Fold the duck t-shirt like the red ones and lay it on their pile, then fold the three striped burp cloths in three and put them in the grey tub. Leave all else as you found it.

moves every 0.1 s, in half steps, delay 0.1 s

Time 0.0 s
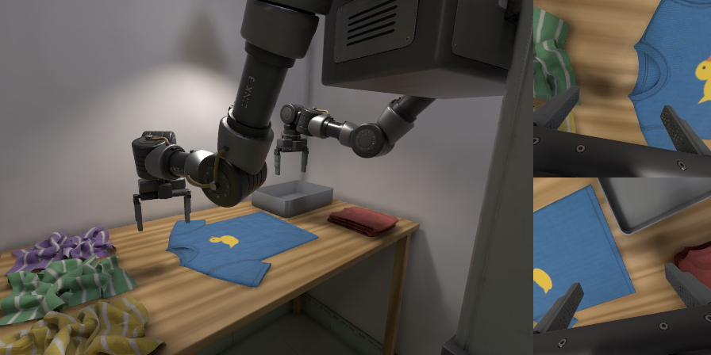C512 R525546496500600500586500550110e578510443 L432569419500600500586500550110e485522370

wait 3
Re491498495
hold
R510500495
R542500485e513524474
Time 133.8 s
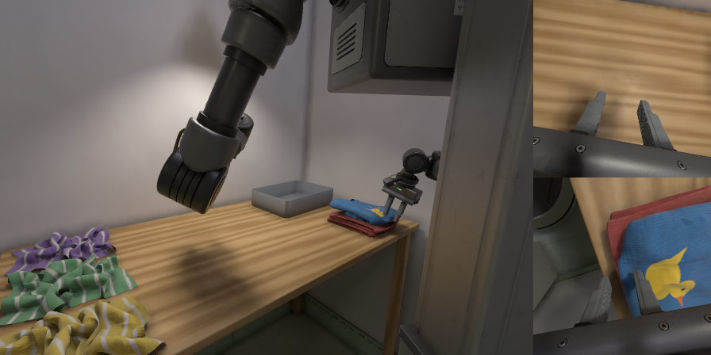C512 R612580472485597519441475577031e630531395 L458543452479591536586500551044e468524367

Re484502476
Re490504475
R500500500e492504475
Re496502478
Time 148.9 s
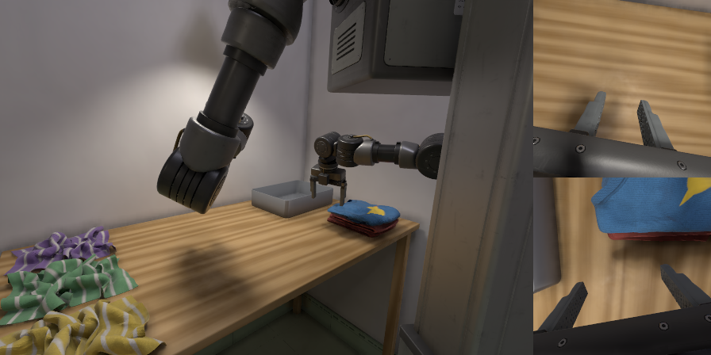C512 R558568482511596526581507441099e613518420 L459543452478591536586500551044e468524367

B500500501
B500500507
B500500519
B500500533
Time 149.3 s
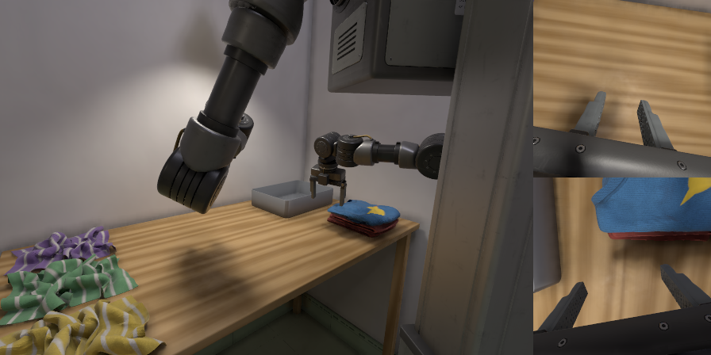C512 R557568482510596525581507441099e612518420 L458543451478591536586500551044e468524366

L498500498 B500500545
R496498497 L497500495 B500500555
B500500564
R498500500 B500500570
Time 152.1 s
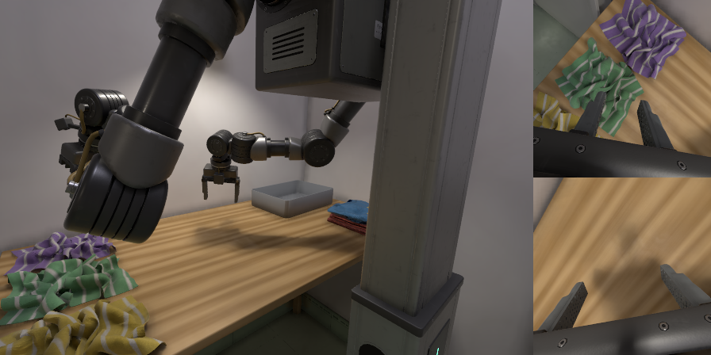C512 R461568479494596527600507498099e541518460 L396542398462591518542500591044e452524334

hold
hold
hold
R507498498500502500497 L515502504500506500500
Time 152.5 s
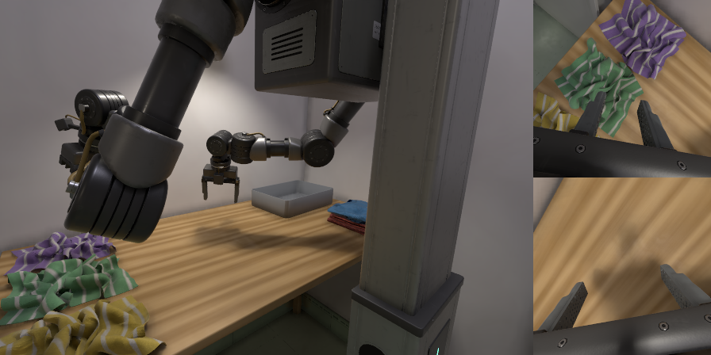C512 R460569480494596527600507498099e541518460 L396543399462591517542500591044e452524334

R507500501499502502500 L527508518499514502500
R510504503499504502495 L541516532497522503500
R513504503497506503490 L552520538497528503500
R516502503497506503500 L556522539497532503500
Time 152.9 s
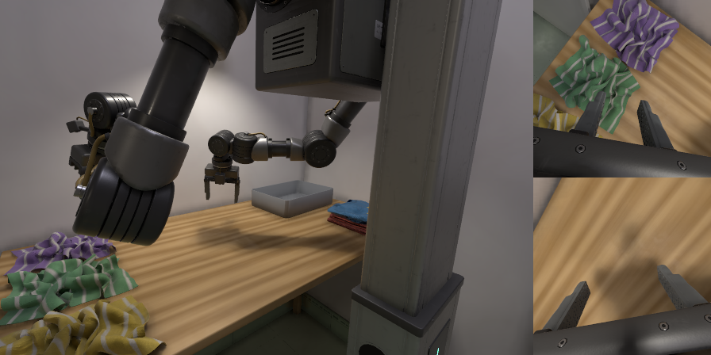C512 R462569480494596526600507496091e542518460 L401544402463591520550502586044e455526334

R517502501500506503495 L560522540497534503500
R517502501500506503500 L559520539496532505500
R514502502497506503495 L556520539495532503500
R513502503497506503500 L557522540496532502500
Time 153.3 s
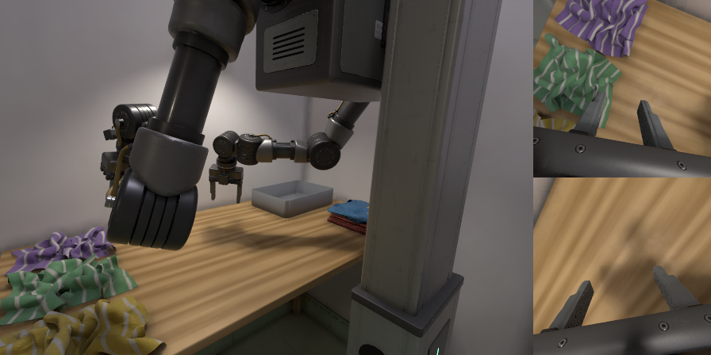C512 R465569480493596526599510491081e546520461 L413549410466590526569505572044e463528336

R516504503499506502495 L559524542499532502500
R516504503499506502500 L559522539497532503500
R516502503497506503495 L559520539497530503500e522506511
R516502503497506503500 L559520539497530503500e522506514
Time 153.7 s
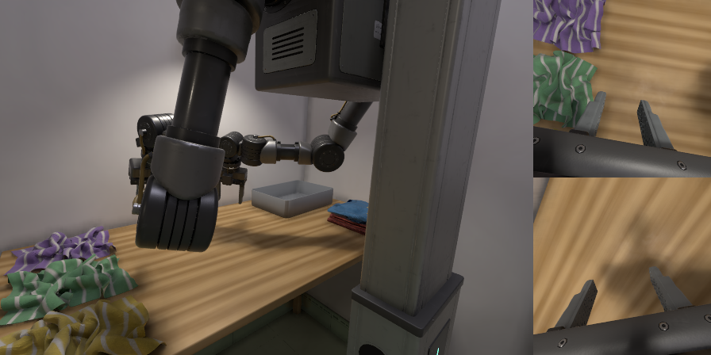C512 R468570481492597525599511487071e549522461 L424554418471590531583508556044e470531339

R514502502499506502495 L556522539496532502497
R514504502500506503500 L559522539496532502500
R516502503499506504496 L559522539497532503500
R516502503497506503500 L559520539497532503500
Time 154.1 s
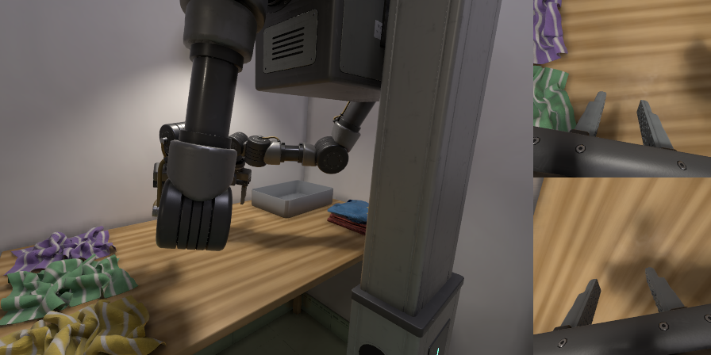C512 R471570481491597524597513482061e553523461 L438559428477591535594512532041e476532342

R516502503499506502495 L560522537497532503500
R514502502499506502500 L557520538497532503500
R514502502497506503495 L559522536496532502500
R514502502497506503500 L559520539497530503500
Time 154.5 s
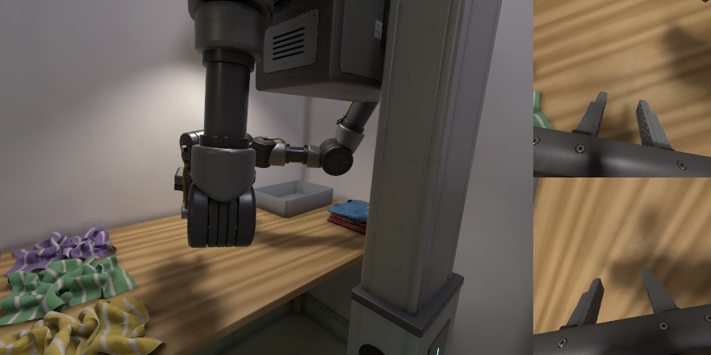C512 R475571482491597523596515477052e556525461 L451564436484591538599514508041e484533347

R516504503499504502495 L559522539497530503500
R517504501499506502500 L560522537495532503500
R514502502499506504497 L556520536496532502500
R512502502 L545516530499526502500
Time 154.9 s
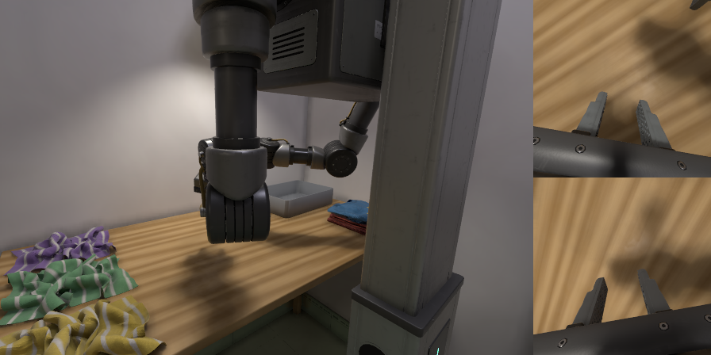C512 R478571482490597522595516473042e559526460 L463568444490592538597517485041e489533352

R509502502499502502500 L534512521499518502500
L518506510
R500500500500502500500 L504502501
R498500499
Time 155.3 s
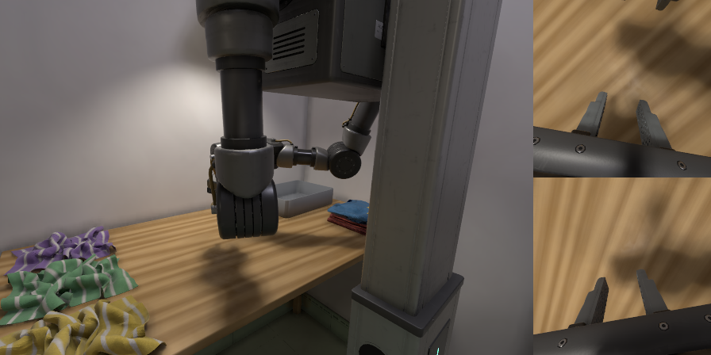C512 R480572483488597522594518471039e562527460 L471571449494593537594518471041e492533355

hold
hold
hold
B500500502
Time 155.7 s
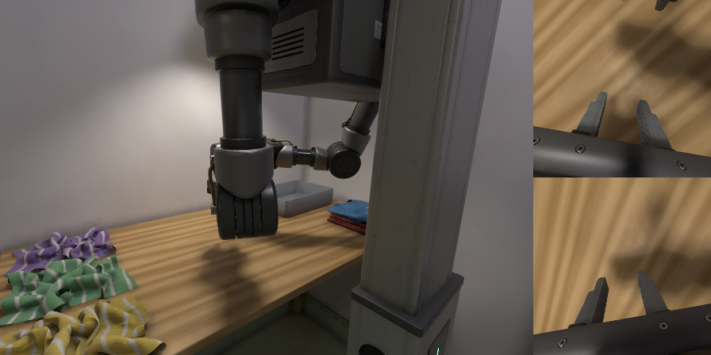C512 R480572482489597522594518471039e562527460 L471571449494592538594518471041e492533355

B500500509
L500500500 B500500519
B500500530
L499500499 B500500539
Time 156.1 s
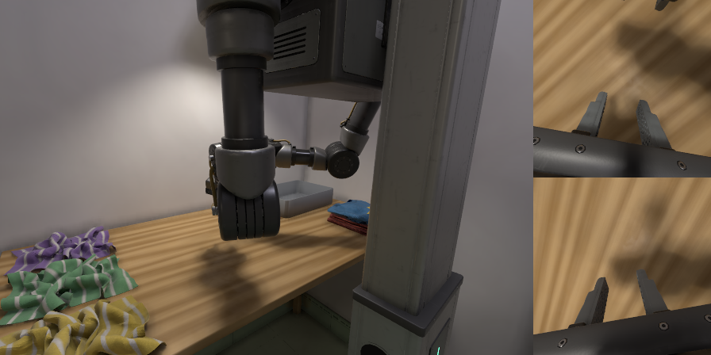C512 R477572481488597521595518473039e560527460 L469571447493592537595518474041e493533354

R497498497 B500500548
B500500556
R499500499 B500500562
B500500568
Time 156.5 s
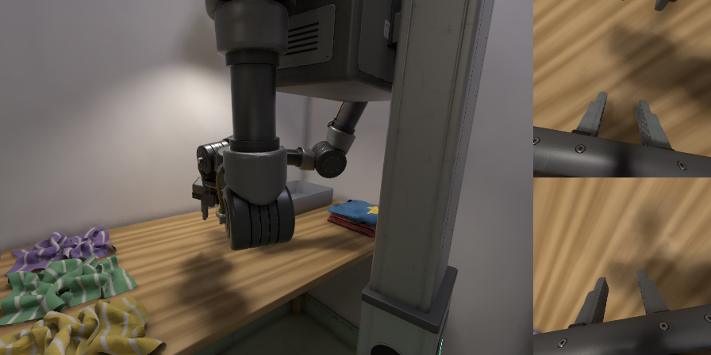C512 R466572471485597520597518484039e548527461 L462571437489593536597518485041e498533346

L500498497 B500500573
B500500577
L499500498 B500500580
B500500579
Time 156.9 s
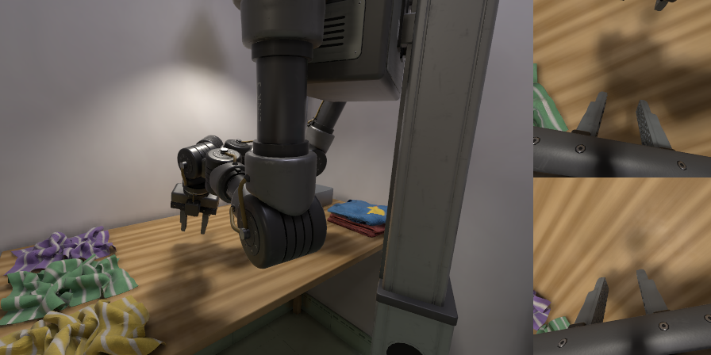C512 R447572449481597516598518508039e531527459 L451571414481593533598518509041e507533335

B500500581
B500500579
B500500576
B500500571
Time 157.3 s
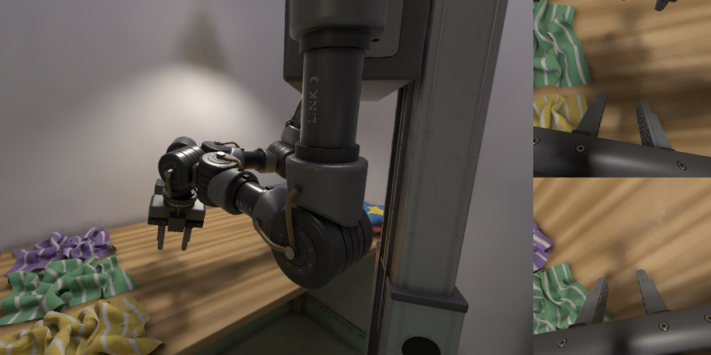C512 R434572422478597511593518532039e513527452 L446571389473592527593518532041e519533327

B500500567
B500500560
B500500553
L500500502 B500500545
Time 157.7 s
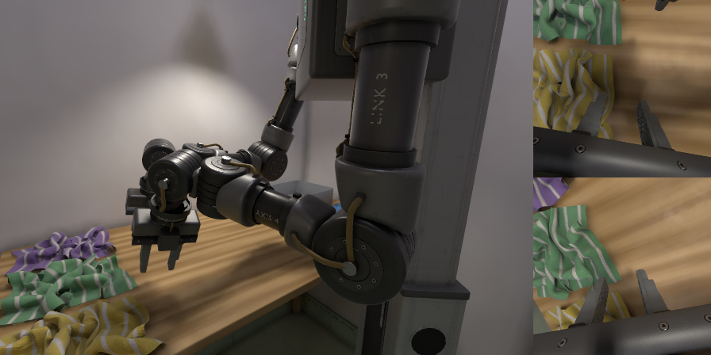C512 R428572398476597506585518550039e499527443 L447571368468592521585518550041e531533322

B500500535
L500500502 B500500526
R500500502 B500500517
R500500504 L500500502
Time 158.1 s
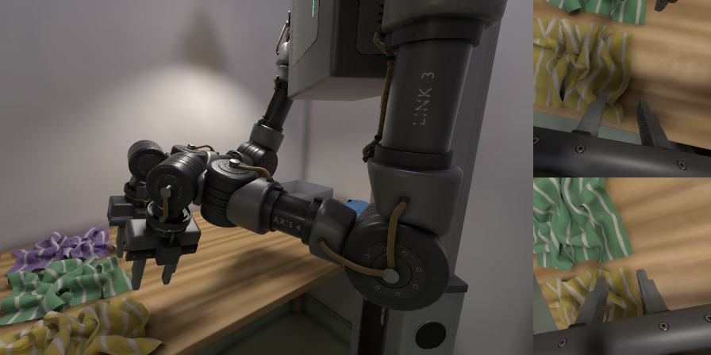C512 R427572384476597504579518559039e492527437 L449571357466592517578518560041e538533320

hold
hold
hold
hold
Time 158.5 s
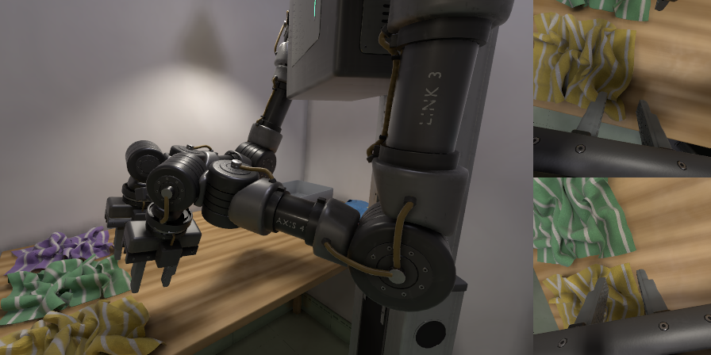C512 R427572383476597503578518560039e492527437 L449571356466592517578518561041e538533320

hold
R500508498500500498500 L502508496500496498500
R498516496500500496500 L507516493501492494497
R499524494499498494500 L511526489501488490500
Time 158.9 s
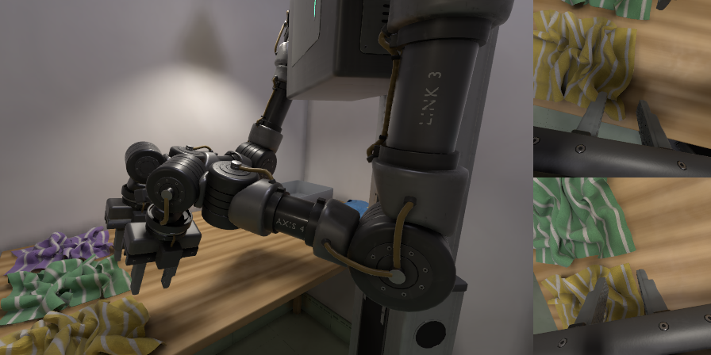C512 R427573383476597503578517560039e492527436 L449572355467593516577517562041e538533320

R499532492499498492497 L515532485501486488500
R497536490499498492500 L516536481501484486500
R497534490499498492500 L516536483501484488500
R497528492499498494500 L511528487501486490500
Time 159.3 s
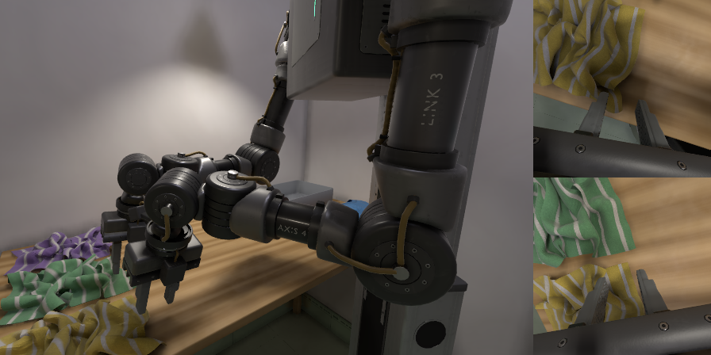C512 R426580381482598502578513561039e494527431 L452579352474595514571509570038e540533322

R498520496501498494500 L509520491501490492500
L505510494
R500502500500500500500
L500500500
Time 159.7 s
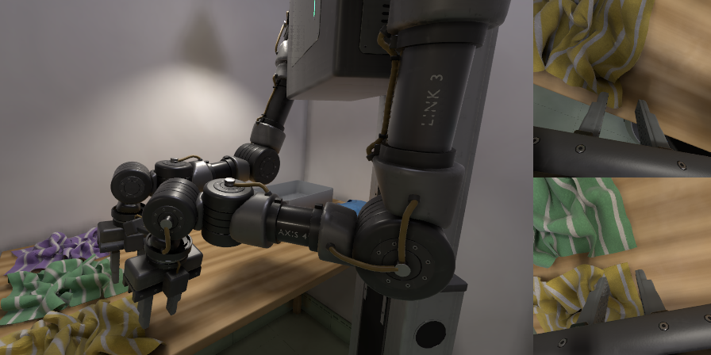C512 R426583380486599502578510562036e494526427 L454583350477596513567506574038e540533324

hold
hold
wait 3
L498500498
hold
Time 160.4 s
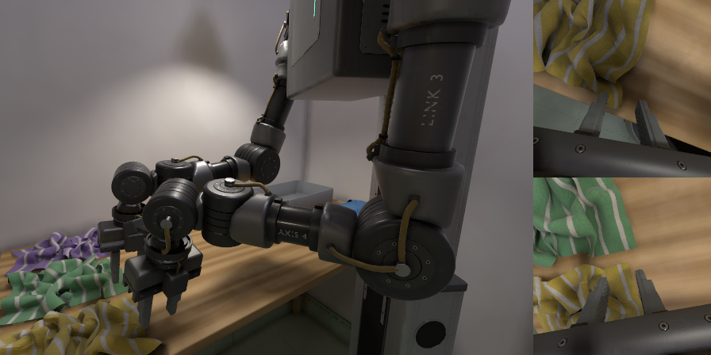C512 R426583380485599502578511562036e494526427 L454583350477596513567506574038e540533324

hold
hold
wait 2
Le501502484
hold
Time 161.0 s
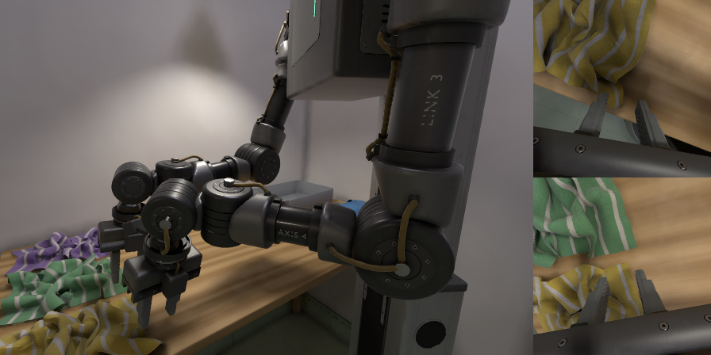C512 R426583380485599502578511562036e494526427 L454583350477596513567506574038e540533324

hold
hold
Re497500508
hold
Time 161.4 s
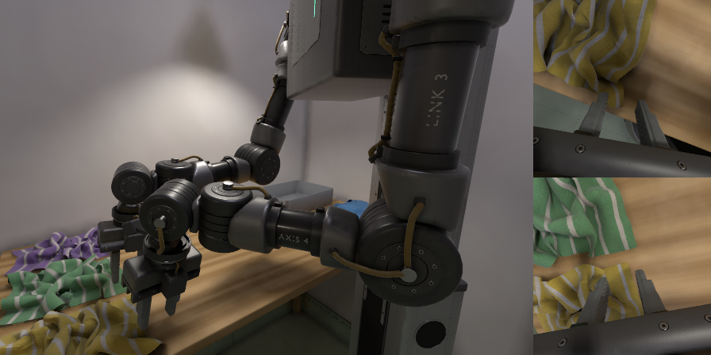C512 R426583380485599502578511562036e494526427 L454583350477596513567506574038e540533322

Re495500510
R500508498500500498500 L498506498500498498500
R498516500500500496500 L496516496500496496500e496500504
R498528498503500494500 L494528495503492492500e493498513
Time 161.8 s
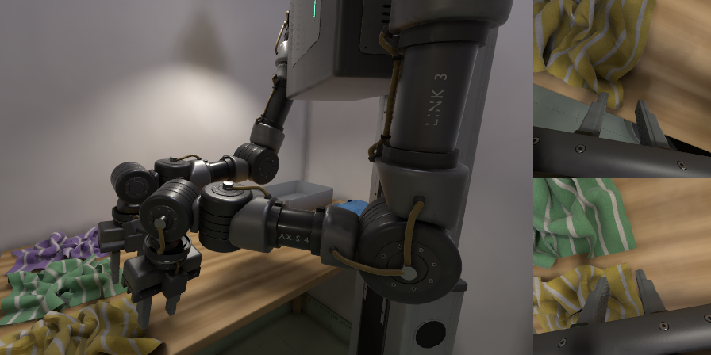C512 R426584380486599502578510562036e493526429 L454584350477597513567506574038e540533323

R500536498503500494500 L494536495503490490500e490498525
R500540498503500494500 L496538498505492490500e487498529
R502538500503500494500 L498538500503492492500e490498523
R500530500 L500532500e493498515
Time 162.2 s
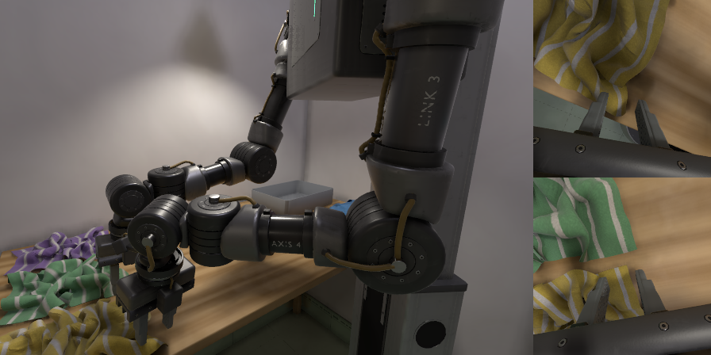C512 R426591379490599504578505562036e491525425 L453591349483598514562500578038e538533327

R500522500500500498500 L502524498500498498500e497498506
R502512500 L502512498
R502506500500500500495 L502508498500500500493
R500506500
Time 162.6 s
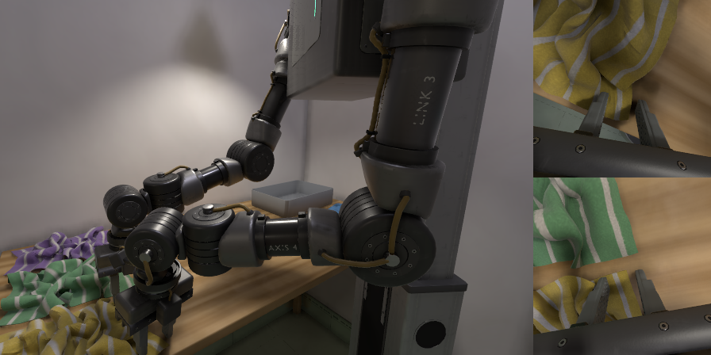C512 R426596379492600505578504562036e490523423 L452595349484598514560498580038e537532329

L500508498
hold
hold
R498506498500500500494e495500506 L502508500500500498493
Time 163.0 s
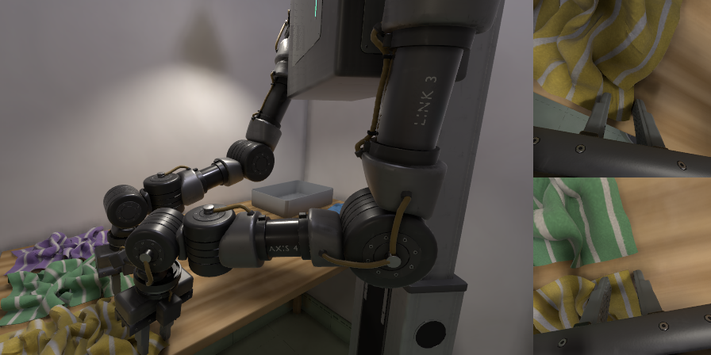C512 R426596379492600505578503562031e490523423 L452595349483598514560499580031e537532329

Re493500507 L500508498
hold
hold
R498506500500500500493 L500508498502500498496
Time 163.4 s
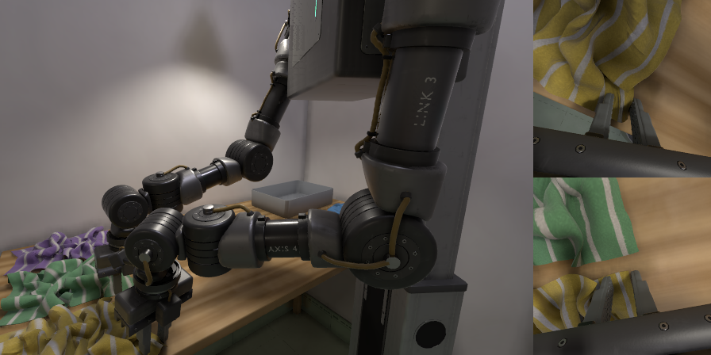C512 R425596379492600504578504562025e489523424 L452595349484598514560499580024e537533328

hold
hold
R498506502
R498506500502500500496 L500508498500500498494
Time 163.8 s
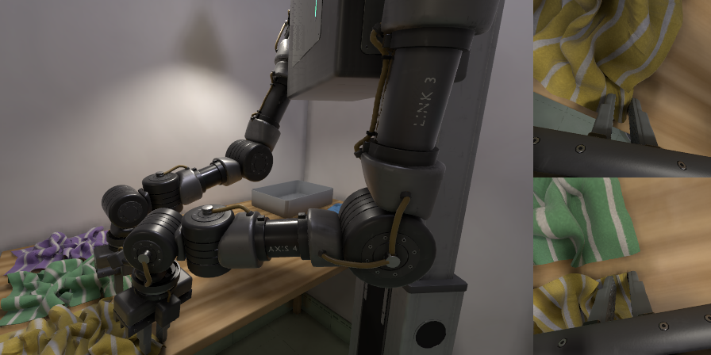C512 R425596379491600504578504562018e489523424 L452595349484598514560498580020e537533329

hold
R500506502500500498500
hold
R498506502500500498495 L500508498500500498496
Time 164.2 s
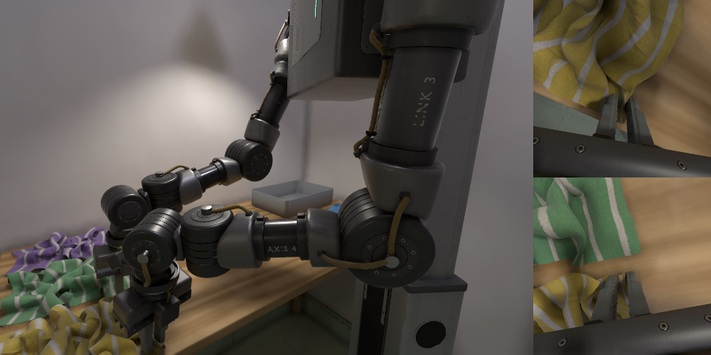C512 R425596379491600504578504562014e488523424 L452595348484598514560498580014e537533329

R498506500
R500506502502502500500
hold
hold
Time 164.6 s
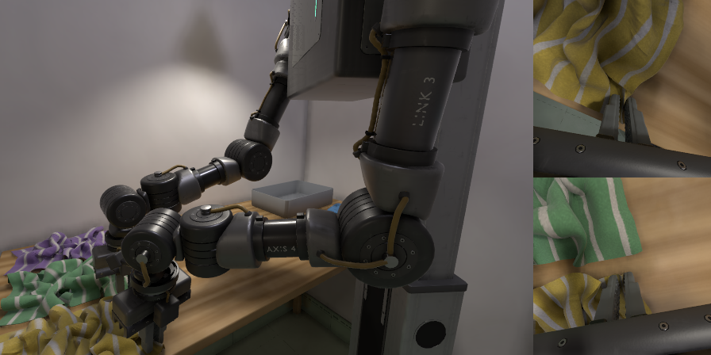C512 R425596378492600504578504562009e488523423 L452595348484598514560498580009e536533329

R498506502500500500497 L500508498500500500497
hold
R498506502502500498505 L500508498500500498503
R498506500502500498495 L500508498500500498495
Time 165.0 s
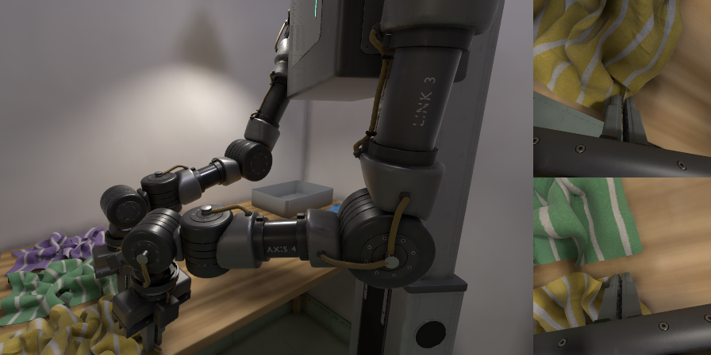C512 R425596378491600504578504562003e488523424 L452595348484598514560499580005e536533329

L498508498
R498506500 L498508496
hold
hold
